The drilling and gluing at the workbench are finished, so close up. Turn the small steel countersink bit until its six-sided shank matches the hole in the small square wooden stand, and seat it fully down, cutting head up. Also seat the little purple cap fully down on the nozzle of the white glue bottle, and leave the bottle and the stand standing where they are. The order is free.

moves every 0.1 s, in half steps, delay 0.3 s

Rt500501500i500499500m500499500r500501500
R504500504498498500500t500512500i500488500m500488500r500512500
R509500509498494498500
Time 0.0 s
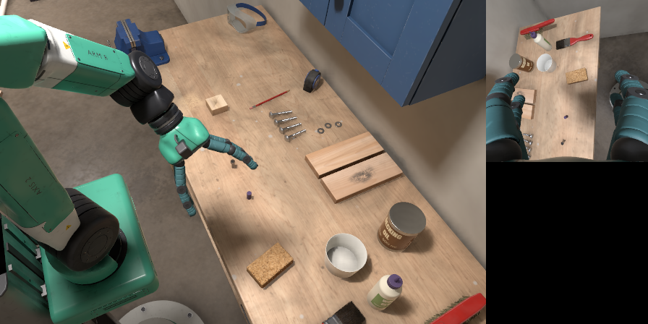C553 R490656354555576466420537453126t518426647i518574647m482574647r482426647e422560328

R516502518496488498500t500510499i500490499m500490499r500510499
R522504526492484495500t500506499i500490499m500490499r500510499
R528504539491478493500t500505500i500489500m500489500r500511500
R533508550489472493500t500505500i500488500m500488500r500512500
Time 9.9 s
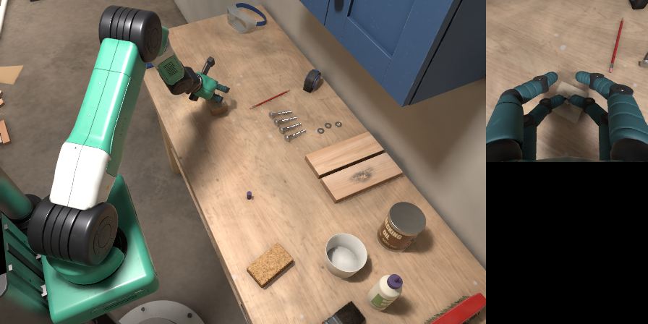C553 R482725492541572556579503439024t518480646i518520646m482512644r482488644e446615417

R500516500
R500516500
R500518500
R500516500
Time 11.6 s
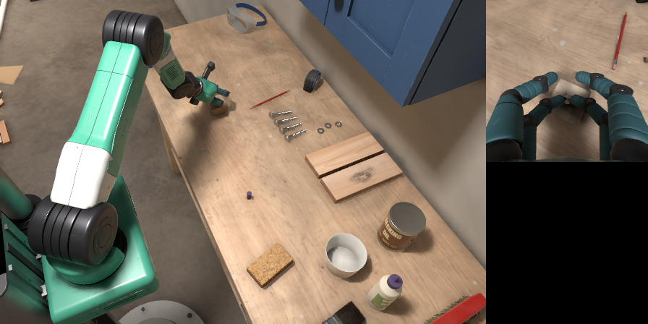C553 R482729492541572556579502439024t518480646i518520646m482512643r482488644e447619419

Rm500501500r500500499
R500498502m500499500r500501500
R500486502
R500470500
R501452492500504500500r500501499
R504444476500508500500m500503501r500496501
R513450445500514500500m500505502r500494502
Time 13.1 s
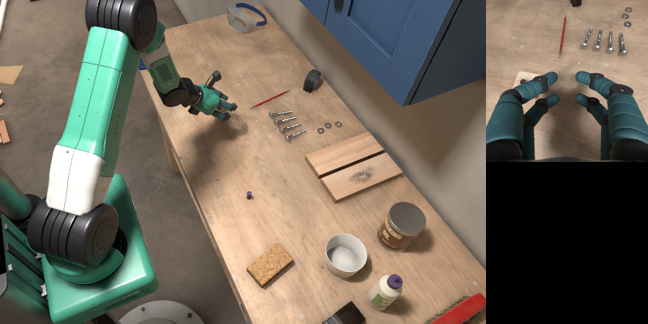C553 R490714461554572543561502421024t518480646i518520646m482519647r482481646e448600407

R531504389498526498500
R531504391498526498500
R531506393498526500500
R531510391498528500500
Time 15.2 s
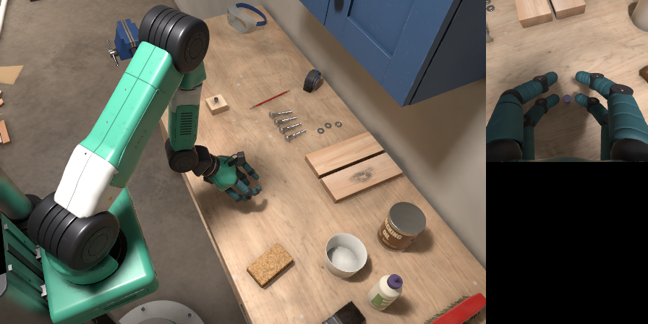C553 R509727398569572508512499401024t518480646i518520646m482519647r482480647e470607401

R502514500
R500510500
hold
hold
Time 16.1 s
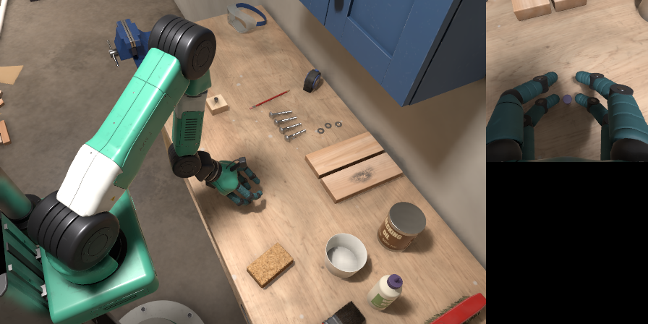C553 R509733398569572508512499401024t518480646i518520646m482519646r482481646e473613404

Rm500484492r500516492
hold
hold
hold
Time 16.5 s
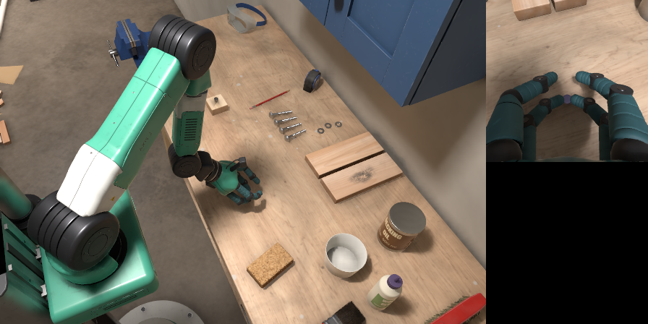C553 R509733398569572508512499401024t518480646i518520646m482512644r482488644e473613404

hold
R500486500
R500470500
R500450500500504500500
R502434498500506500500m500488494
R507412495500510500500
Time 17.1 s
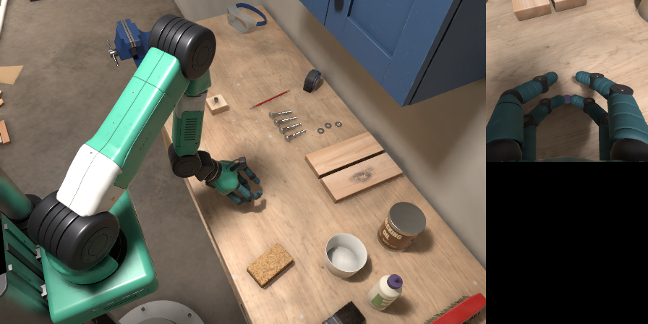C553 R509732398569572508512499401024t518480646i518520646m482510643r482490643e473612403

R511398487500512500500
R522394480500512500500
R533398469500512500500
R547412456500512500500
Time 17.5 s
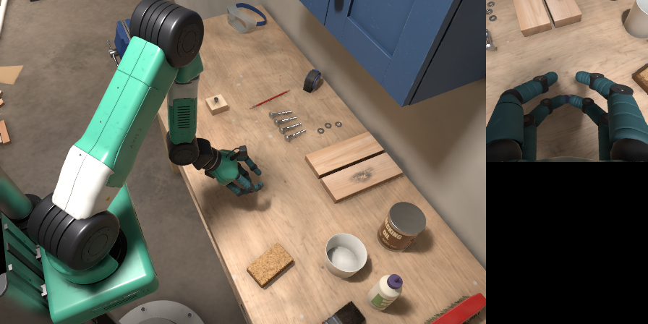C553 R510719398569572505508499400024t518480646i518520646m482509643r482490643e467598396

R560424446500514500500
R569440436500514500500
R571452433500512500500
R575464429500512500500
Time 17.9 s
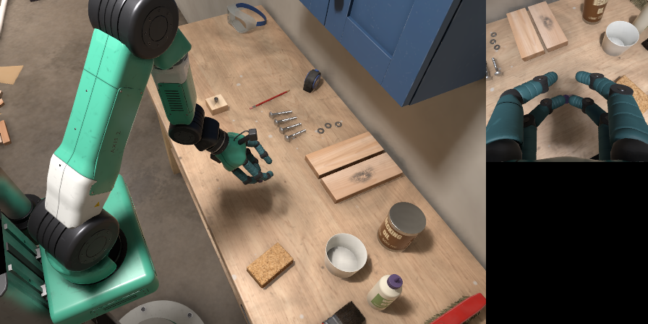C553 R516698392569572500500500400024t518480646i518520646m482509643r482490643e461579377

R578472425498512500500
R580480424498512498500
R580484424500512498500
R580488424500514500500
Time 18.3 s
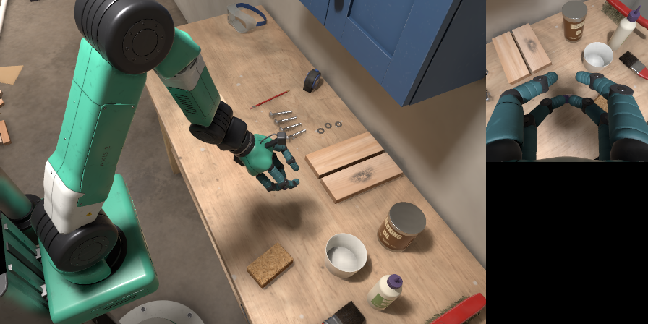C553 R531687377569572494491500400024t518480646i518520646m482509643r482490643e463573362

R582490424500514500500
R582494424500512500500
R582496424500512498500
R580498424498512498500
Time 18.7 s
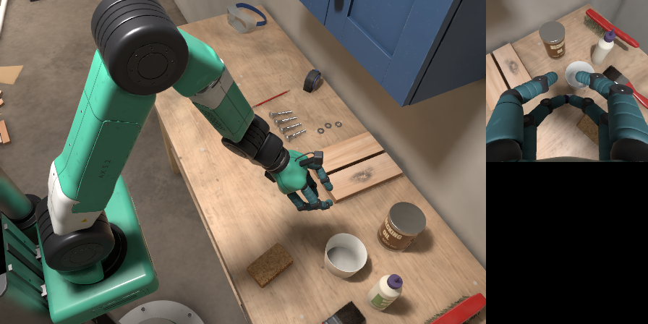C553 R548683361568572487482500402024t518480646i518520646m482509643r482490643e470573352

R580500422498512500500
R580502424500512500500
R582504424500512498500
R573508431500512498500
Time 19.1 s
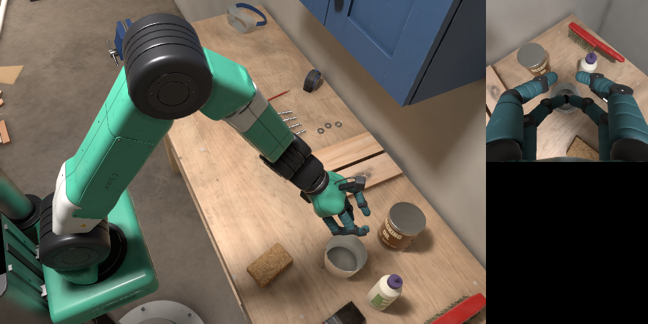C553 R565682345567572481473500404024t518480646i518520646m482509643r482490643e478577345

R562510440500510500500
R546516458500508500500
R531520473
R516522485498504498500
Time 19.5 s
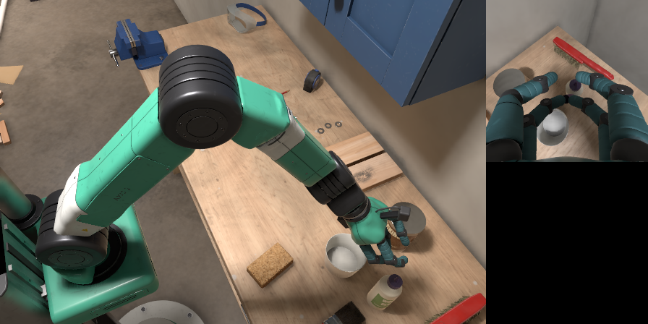C553 R581684329565572476465500406024t518480646i518520646m482509643r482489643e488584339

R507516495
R502508502
R500504502
hold
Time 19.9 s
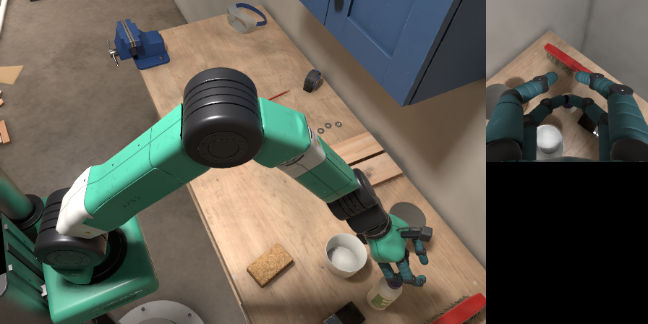C553 R588688322564572473461500408024t518480646i518520646m482509643r482489643e494589336

hold
hold
R500500500506504501500
R500500498510510499500
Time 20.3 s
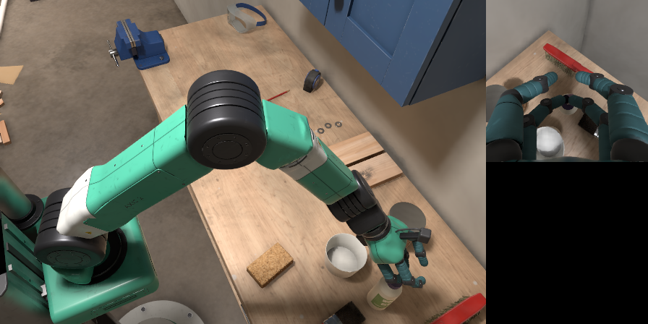C553 R588689322564572472460500408024t518480646i518520646m482509643r482489643e495590336

R498498496516518498500
R497500494520524496500
R499500494522526496500
R499500494522526496500
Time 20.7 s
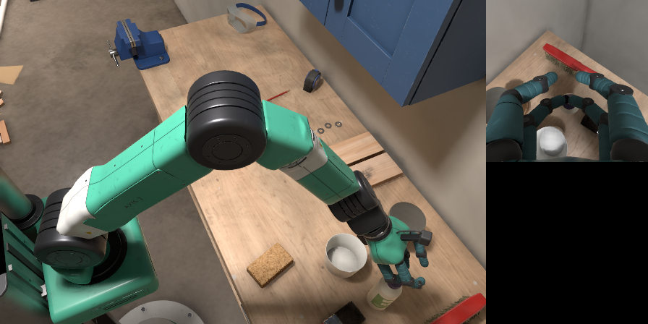C553 R588689322563573473456504410024t518480646i518520646m482509643r482489643e495590336

R499500494522526496500
R497502494522526496500
R495502493522524496500
R494504495520524496500
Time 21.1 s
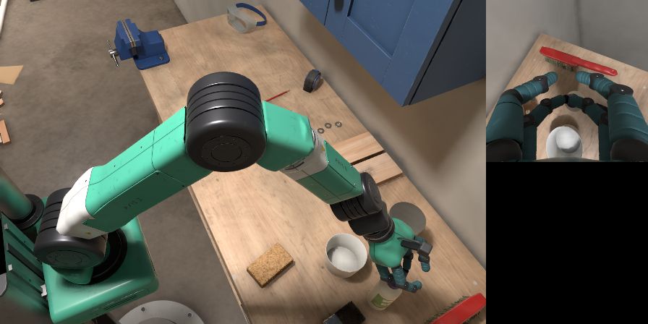C553 R588689321560575473441519422024t518480646i518520646m482509643r482489643e495590335

R496504498519522496500
R496504498516520498500
R498502498512514499500
R498500498508510499500
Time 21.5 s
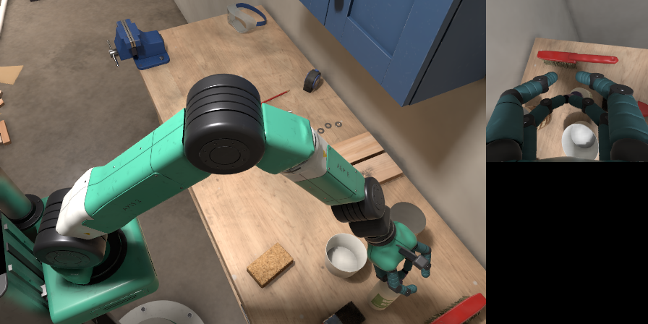C553 R587690319558578474429532438024t518480646i518520646m482509643r482489643e495590334

hold
R498500498502502500500
hold
R500500500
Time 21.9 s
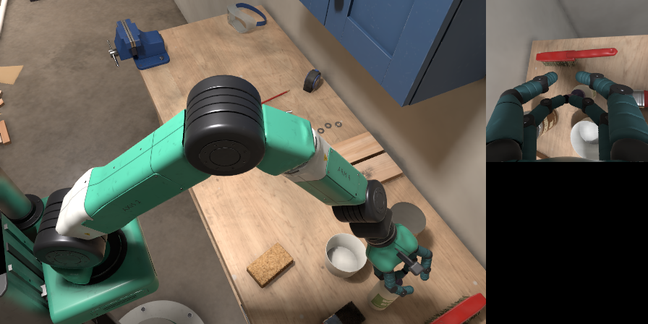C553 R586690319556579475424538448024t518480646i518520646m482509643r482489643e495590333

hold
hold
R500508500
R500516498500500498500
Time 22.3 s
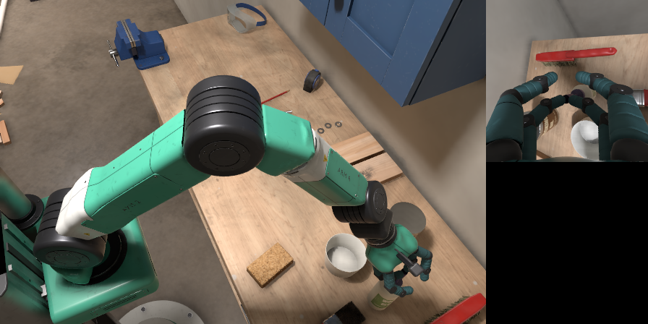C553 R586690319556579476424538448024t518480646i518520646m482509643r482489643e495590333

R500520498
R500520500
R500520500
R500520500
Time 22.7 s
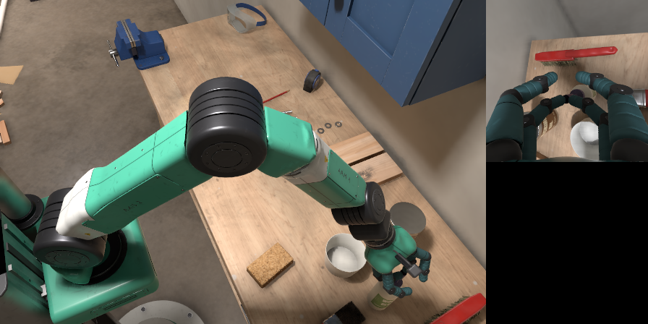C553 R586692319557579476424539448024t518480646i518520646m482509643r482489643e496590333

R500516500
R500510500
hold
hold
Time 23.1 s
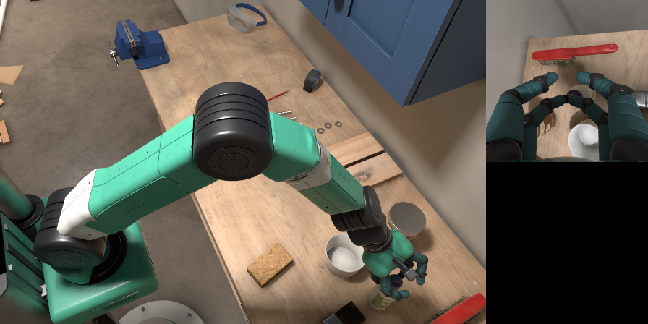C553 R586696319557579476424539448024t518480646i518520646m482509643r482489643e497592333

Rm500507499r500494499
Rm500508498r500492498
Rm500508498
Rm500512501r500488501
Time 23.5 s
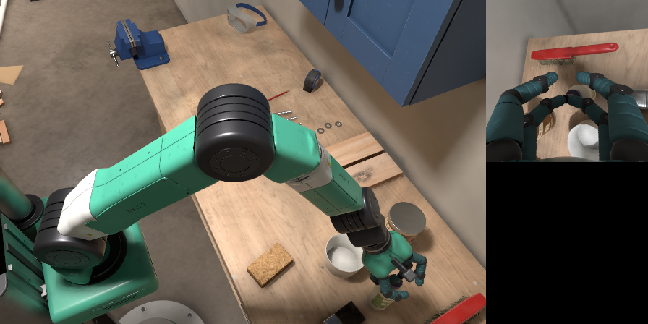C553 R586697319557579476424539448024t518480646i518520646m482509642r482489643e498593333

Rm500508504r500492504
Rm500503503r500497503
Rm500499503r500500503
Rm500500503
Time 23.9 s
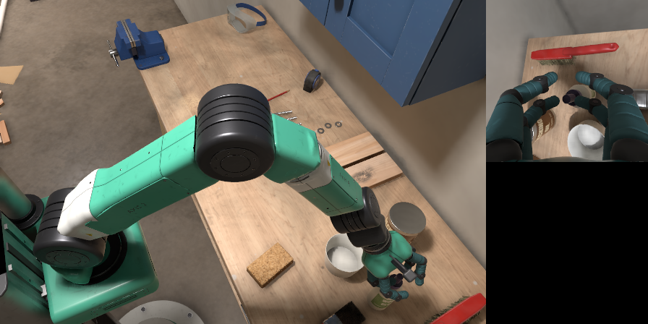C553 R586697319557579476424539448024t518480646i518520646m482521641r482479642e498593333

hold
hold
hold
R502484504488492503500t500505500i500496500m500495500r500504500
R503470506475486508500
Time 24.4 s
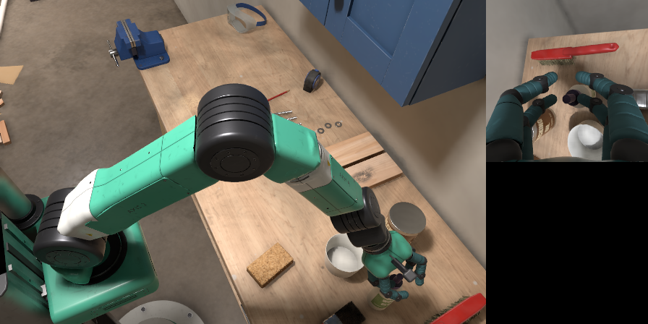C553 R586697319557579476424539448024t518480646i518520646m482523646r482477646e498593333

R503472508469482509500t500505500i500496500m500495500r500504500
R503486508469482509500t500505500i500496500m500495500r500504500
R503494506469484509500t500505500i500496500m500495500r500504500
R503500508469484509500t500505500i500496500m500495500r500504500
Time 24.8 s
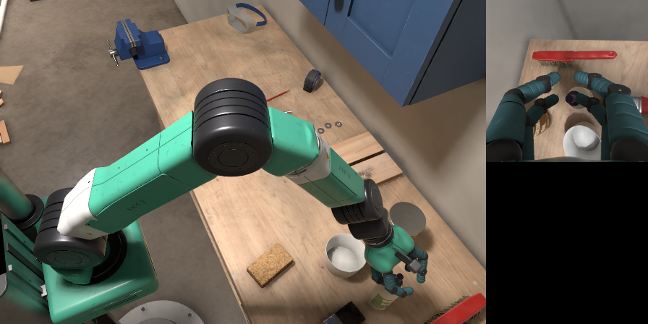C553 R587693320556577471426530439016t518484646i518517646m482519646r482480646e497592335

R501502508469482509500t500505500i500496500m500495500r500504500
R503502506471484507500t500505500i500496500m500495500r500504500
R502504502481490504500t500505500i500496500m500495500r500504500
R500506502t500503500i500495500m500495500r500504500
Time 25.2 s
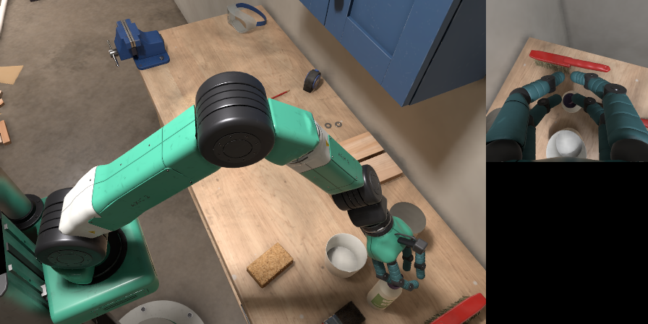C553 R587692321555574461434510426006t518491646i518512646m482514647r482484646e498593339

R500506500i500495500m500495500r500504500
R500508500i500495500m500495500r500504501
R500510500r500504501
R500510500r500505500
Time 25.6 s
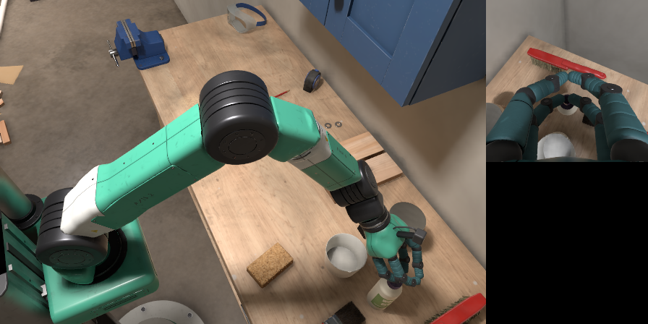C553 R588693321556570456438500421000t518495647i518509647m482508647r482489646e499595342

R500512500t500504498i500493497m500495498r500505498
R502516500t500505498i500493497r500505497
R502516500t500506498i500492497m500494498r500506497
R502516500r500506497
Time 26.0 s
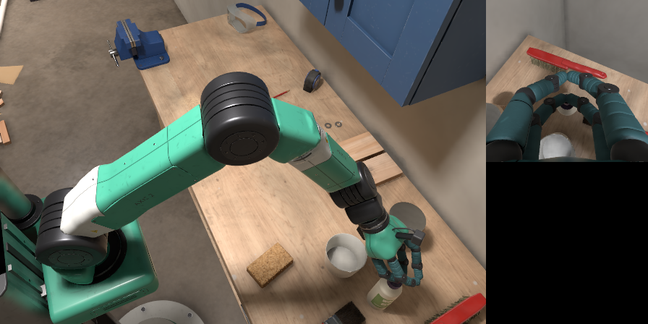C553 R588694321556570456438500421000t518494647i518507648m482505647r482492648e500596342

Rm500495498
R502514502t500505497
R502508502i500493496
R500500502t500504498i500493497
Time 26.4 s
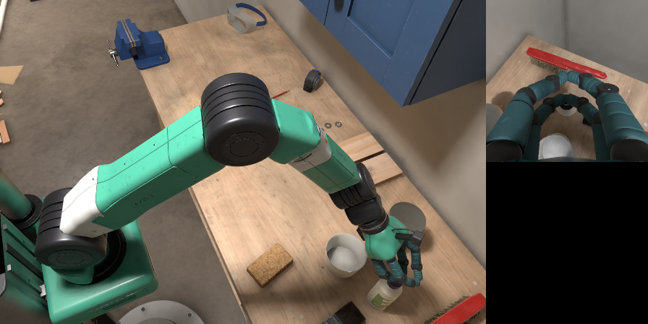C553 R588694321556570456438500421000t518495647i518507648m482504646r482491647e500596342

R500492502t500504498i500494497
R500484502
R500486500t500503498
hold
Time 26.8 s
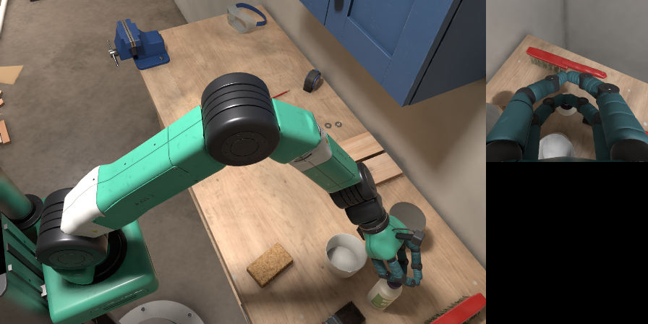C553 R588694321556571456438500421000t518495647i518507647m482504646r482491647e500596342

hold
hold
R498486502i500495498m500496499r500505498
R496472504t500495499i500504499m500504500r500498499
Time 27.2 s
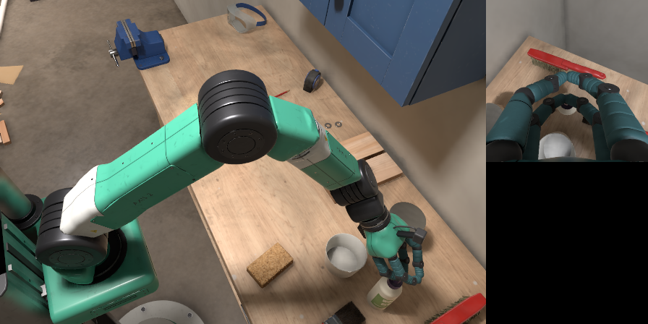C553 R588692321556570456438500421000t518494647i518506647m482504646r482491647e499595342

R489458509t500480500i500519500m500520501r500484500
R478452516t500472500i500529500m500529501r500475500
R463448528t500477500m500525500r500478500
R450450539
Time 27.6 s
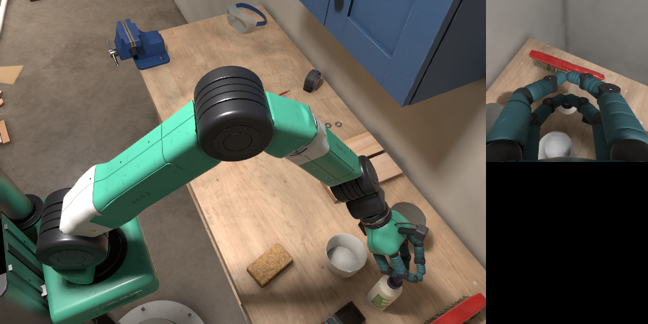C553 R587688322556570456438500421001t518491646i518508646m482506646r482490646e497593342

R448460541t500497500
R452474537i500501500
R465484527
R476490518
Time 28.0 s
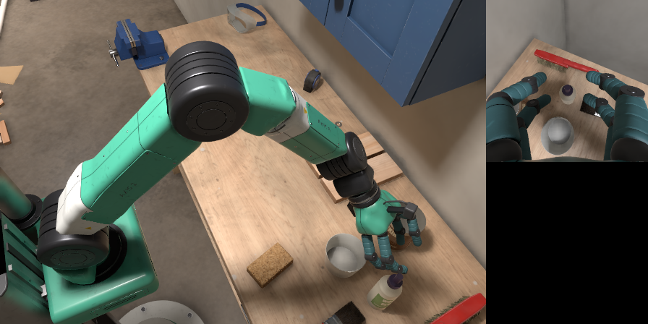C553 R579678328556570456439500421054t518464646i518535647m482533646r482467647e489585344

R489496509t500501500i500499500
R496500504
hold
hold
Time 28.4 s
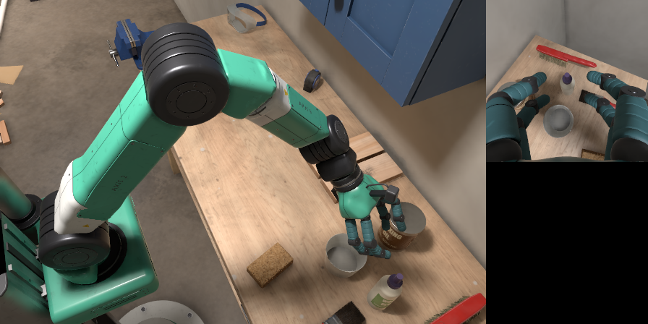C553 R572674333556570456438500421054t518465646i518535647m482534646r482466646e482580346

hold
hold
hold
hold
